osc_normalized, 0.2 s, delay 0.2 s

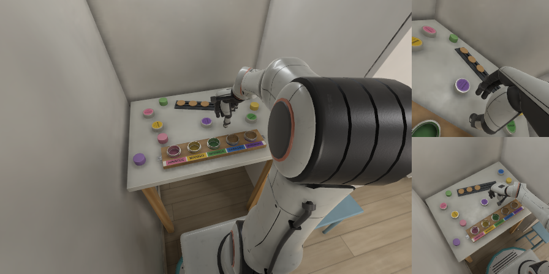R 590 -96 67, -2 1 -100, 100 0 -2, 53, tips 21 29 176, 34 103 178, 9 104 178, -14 57 94, -31 56 84. Camera 17 136 622, 65 -17 -74, -25 -97 0

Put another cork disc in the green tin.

[0.295, 0.055, -0.002, -0.013, 0.007, -0.120, 0.23, 0.000, 0.000, 0.000, 0.000, 0.000, 0.000, 0.000, 0.000, 0.000, 0.000, 0.000, 0.000, 0.000, 0.000, 0.000]
